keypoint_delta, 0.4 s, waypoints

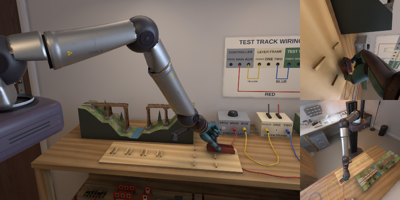R 260 470 941, 65 76 -8, 12 0 99, 18, tips 15 23 124, 16 67 126, 7 43 71, -10 40 63, -21 39 57. Base. Camera 506, -1 27 96, 100 3 0

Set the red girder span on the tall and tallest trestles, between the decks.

R500444500503498515499498485t501513497i501488497m500500495r500500495l500501496 B500500500
